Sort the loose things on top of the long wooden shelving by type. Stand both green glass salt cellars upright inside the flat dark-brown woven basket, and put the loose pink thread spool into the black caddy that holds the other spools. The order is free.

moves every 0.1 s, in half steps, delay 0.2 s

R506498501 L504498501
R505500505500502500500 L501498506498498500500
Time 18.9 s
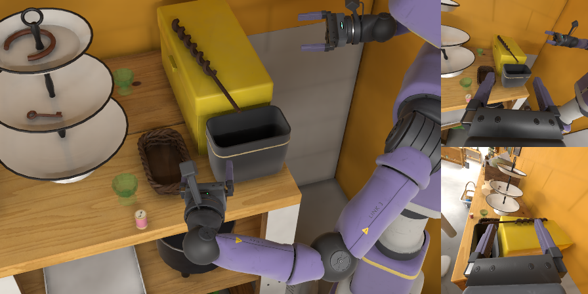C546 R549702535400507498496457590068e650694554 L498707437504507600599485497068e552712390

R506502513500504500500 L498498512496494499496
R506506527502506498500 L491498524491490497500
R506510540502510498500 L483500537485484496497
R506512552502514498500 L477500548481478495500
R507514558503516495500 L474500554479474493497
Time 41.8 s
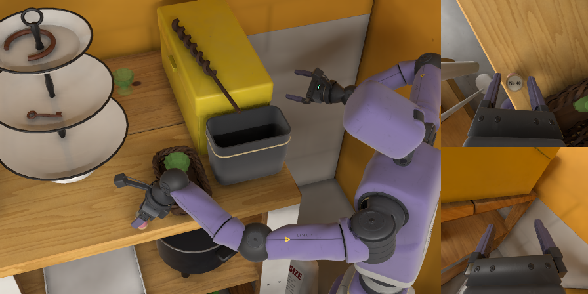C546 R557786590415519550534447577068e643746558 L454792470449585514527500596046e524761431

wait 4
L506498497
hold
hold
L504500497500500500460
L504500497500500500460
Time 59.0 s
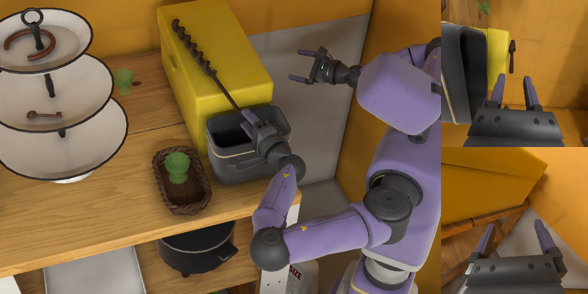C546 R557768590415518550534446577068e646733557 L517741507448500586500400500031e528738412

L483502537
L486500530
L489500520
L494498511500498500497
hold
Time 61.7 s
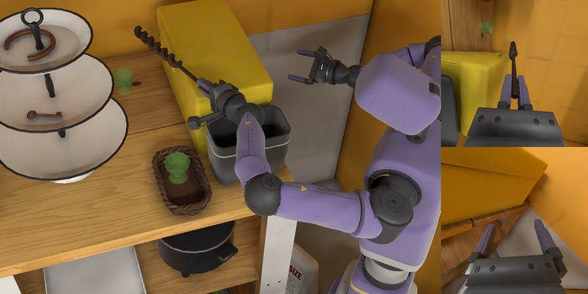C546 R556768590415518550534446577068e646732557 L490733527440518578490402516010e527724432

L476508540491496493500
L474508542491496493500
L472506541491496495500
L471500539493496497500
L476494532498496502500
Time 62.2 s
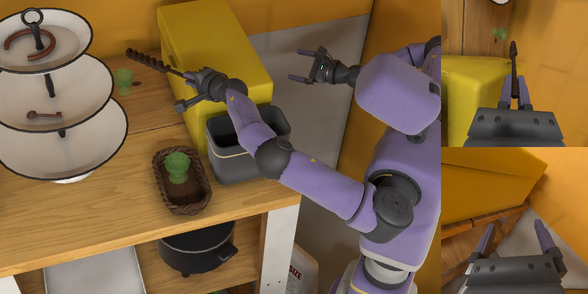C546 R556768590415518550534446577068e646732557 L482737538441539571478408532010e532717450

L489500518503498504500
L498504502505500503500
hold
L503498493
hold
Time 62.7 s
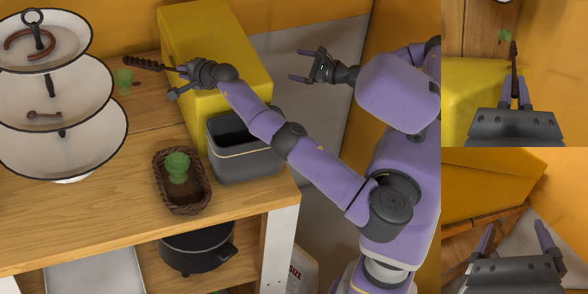C546 R556768590415518550534446577068e646732557 L478738545442546567474411539010e541724468

L505498495507500503500
L503496493
hold
hold
L503496493e513512516
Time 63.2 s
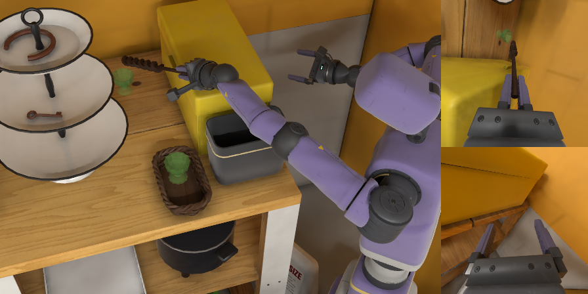C546 R556768590415518550534446577068e646732557 L478739545441546567474411538010e542725469

L501496494507498505500e519516521
L499496490e501510504
L498498484509498505500e476500477
L498498474507498503500e466492461
L499498468
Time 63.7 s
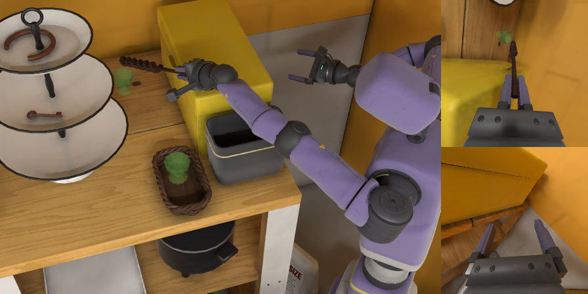C546 R557768590415518550534446577068e646732557 L477739544441545567474411537010e543726471

L503496469504498501500
L506500473502498502500
L505500477
L506500483
hold
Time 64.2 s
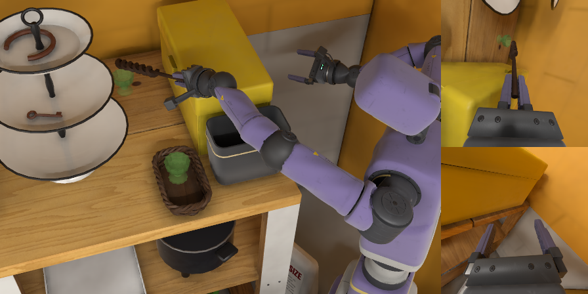C546 R557768590415518550534446577068e646732557 L476739538439544566474410535010e535721458

L505498491
L505498491
hold
hold
L507494493502498502500
L509492495
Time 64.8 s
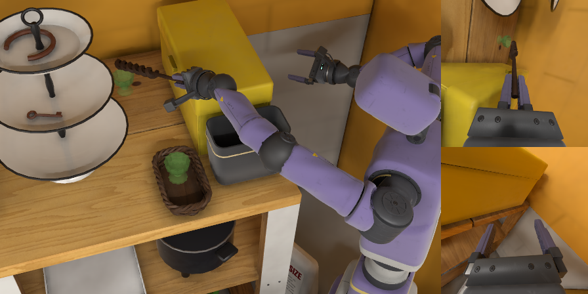C546 R556768590415518550534446577068e646732557 L476739538439544566474410535010e535721457

L513492506503500504500
L517494518
L516498524
L511506523502500502500
L505508509
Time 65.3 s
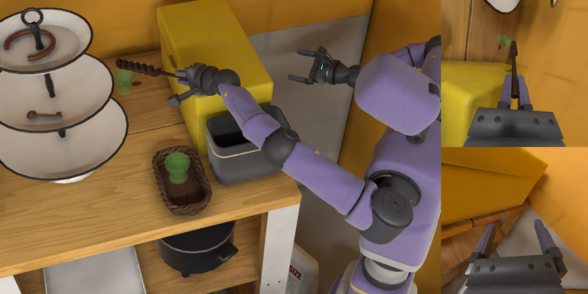C546 R556768590415518550534446577068e646732557 L478739541438544565474411536010e537720460

L503508495
L504502485502500500500
L505498481
L505496479498498498500
L503494477
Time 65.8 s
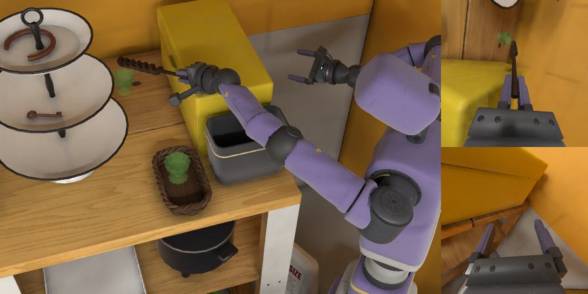C546 R556768590415518550534446577068e646732557 L478741543438544565474410536010e539724465

L502496473498498498500
L502494473496496499500
L503496477
L506498483
hold
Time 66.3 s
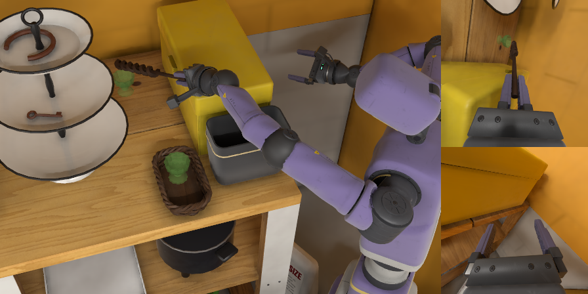C546 R556768590415518550534446577068e646732557 L477739540438545564473411536010e537721461

hold
hold
L508496489500498498500
L510494488
L511490494502500502500
L513490504505502503500
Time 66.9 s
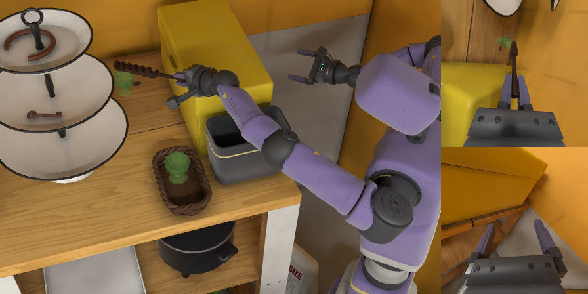C546 R556768590415518550534446577068e646732557 L477739538438545564472411536010e536720459

L511492517507504503500
L507498523
L505502519507502503500
L506506513505504503500
L507506503
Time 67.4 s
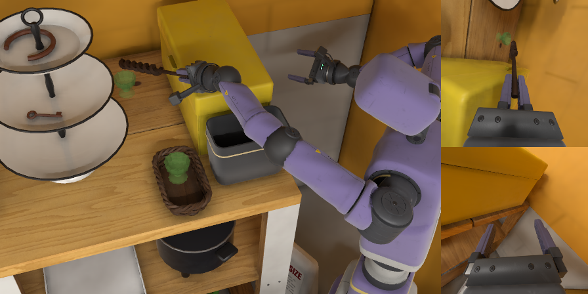C546 R556768590415518550534446577068e646732557 L479739542439546565472411537010e538722463

L505504495505498503500
L504500489
L504496487502498502500
L504492483500498502500
L503490481500496502500
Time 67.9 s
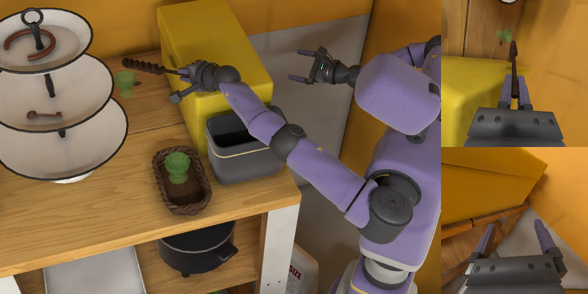C546 R556768590415518550534446577068e646732557 L479741545441546566472411537010e541725467

L501488480500496500500
L499488480500496500500
L499490480500496502500
L501490482500496502500
L502490486500496502500
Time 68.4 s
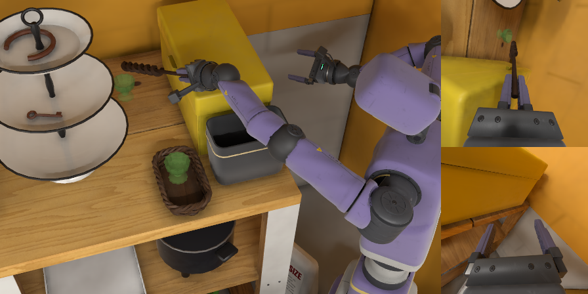C546 R557768590415518550534446577068e646732557 L478739542441549564470413539010e539722465

L502492490
L505494491
hold
hold
hold
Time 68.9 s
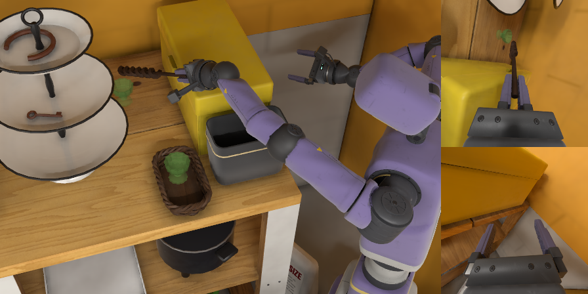C546 R556768590415518550534446577068e646732557 L478738540440551562469414540010e539721464

L503496493
L503496491
L500494488
L495492482
L490492473503500504500
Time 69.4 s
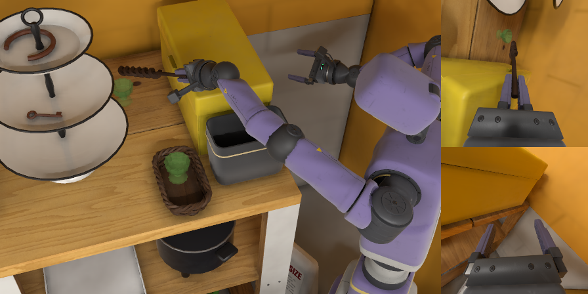C546 R556768590415518550534446577068e646732557 L478738540440551562469414540010e539721464

L487490466500502502500
L486486460500502500500
L486486458500500500500
L488486457498502502500
L488486457498504502500
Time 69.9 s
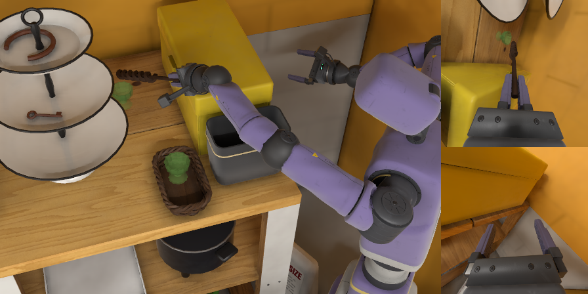C546 R556768590415518550534446577068e646732557 L473735532443553563468415543010e535720457

L490486457500506502500
L489488453502508502500
L489490453503510504500
L489492455503510504500
L491492455503510504500
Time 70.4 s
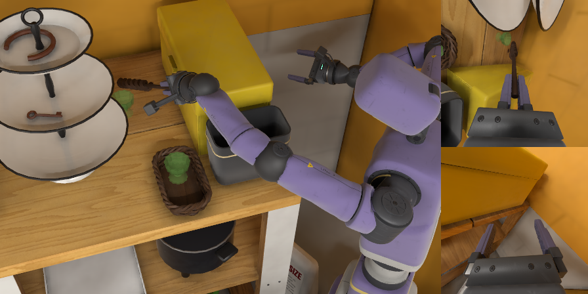C546 R556768590415518550534446577068e646732557 L470733521449556566471417548010e532719450

L494492456503510504500
L494492458503508504500
L494494462503508504500
L496494470505506503500e498498502
Re502514502 L497496480505502503500e501496508
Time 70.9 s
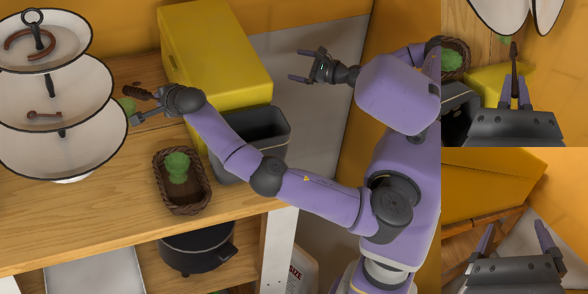C546 R556768590415518550534446577068e646732557 L467732510457557570476418552010e529721441

Le499498508
L503494493e495502509
Le496506511
L505496495508502501500e493506509
Le496504511
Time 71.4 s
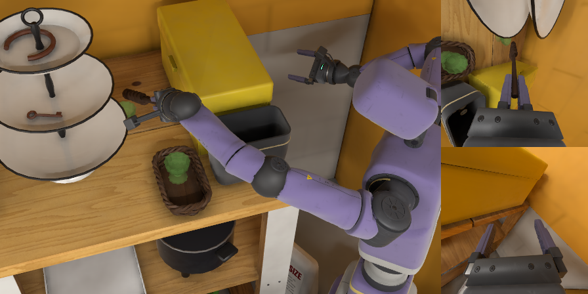C546 R556768590415518550534446577068e646732556 L466732507458557571478418553010e530720440

Le495502507
L502494498507498505500e493506507
Le493508509
Le495506509
L505496495
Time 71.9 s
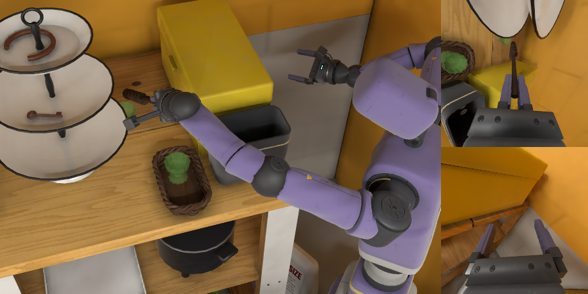C546 R556768590415518550534446577068e646732556 L466732508458557570477418553010e530719440

L503496495509500503500
L505496495
L507496491
L506494485
L509494476
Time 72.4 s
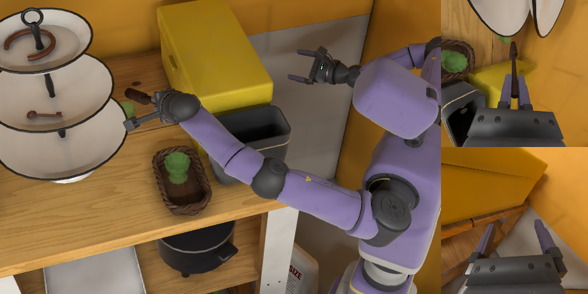C546 R556768590415518550534446577068e646732556 L466732507459557571477418553010e529720440

L513496468
L514496461
L514498459
L514498461
L513498462
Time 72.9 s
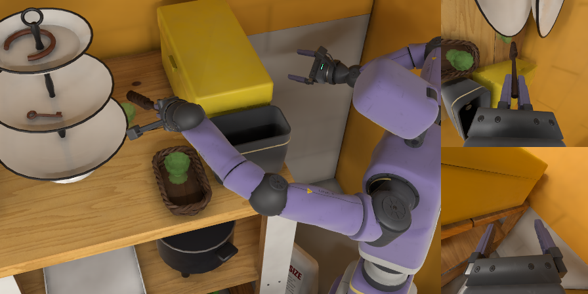C546 R556768590415518550534446577068e646732556 L469732500459555573478417551010e528720429

L513498462
L513496462
L513494464
L511494468
L508494474
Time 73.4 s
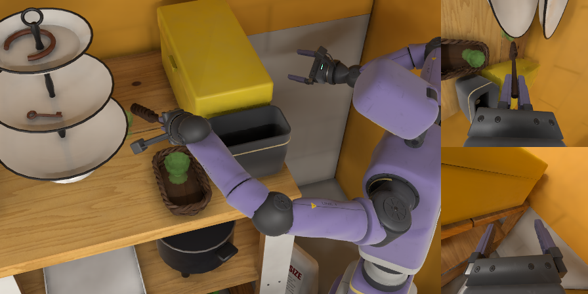C546 R556768590415518550534446577068e646732556 L472732490460557571477418553010e530720418

L506494483
hold
hold
hold
hold
hold
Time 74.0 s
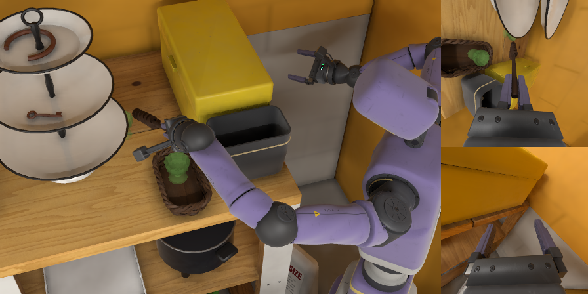C546 R556768590415518550534446577068e646732556 L474732486460557572477418553010e531721412

L502492498
hold
L500494498507498505500
hold
hold
L504494497
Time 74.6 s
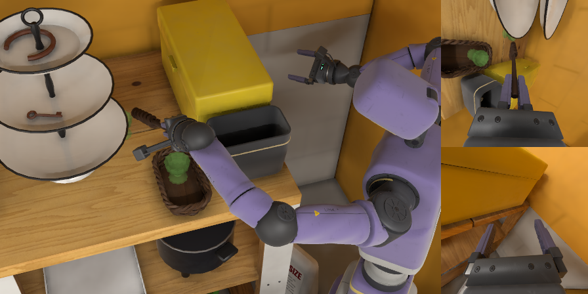C546 R556768590415518550534446577068e646732556 L473732486458557571478418552010e531720413

hold
Le492516513
Le486530516
Le483544521
Le478558526
Le474572530
Le471586537
Le481544521
Le481544521
Le481544521
Le481544521
Le481544521
Le481544521
Le481544521
Le481544521
Le481544521
Le481544521
Le481544521
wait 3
Le492510513
Le488524516
Le485538518
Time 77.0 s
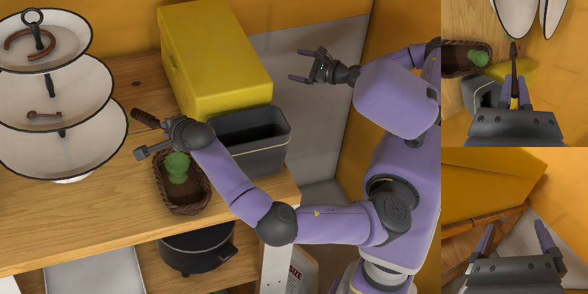C546 R556768590415518550534446577068e646732556 L473732486458557571478418552010e531720412

Le479554523
Le476568528
Le471584537
Le483544521
Le483544521
Le483544521
Le483544521
Le481546521
Le481546521
L504496497e481546519
Re496508503 L506502489509502503500e469612533
L511512478513502504500e460706599
L506536443523494505500e479716564
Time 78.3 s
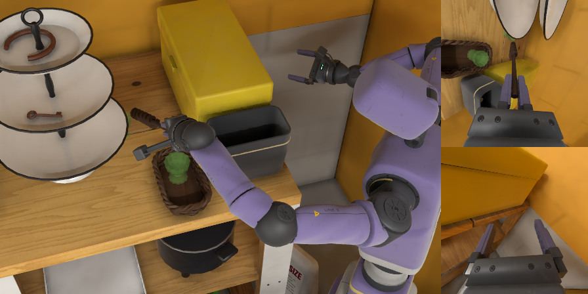C546 R556768590415518550534446577068e646732556 L474731487459557571479418553010e531720413

L496568393535482501500
L490590354536476499500
L497588355529480504500
L506570402519494507500
L504562433520500509500
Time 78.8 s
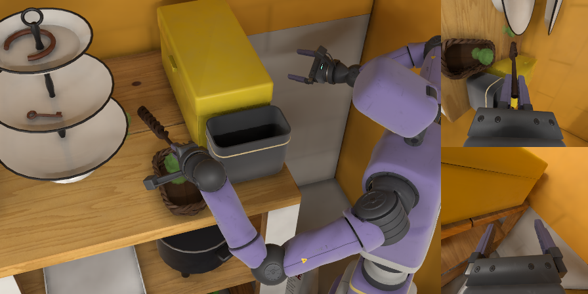C546 R556768590415518550534446577068e646732557 L478743473456543579483410540010e530757414

L497564436520500509500
L490564435518498510500
L483560442520496509500
L479554453520496509500
L476550473517494508500
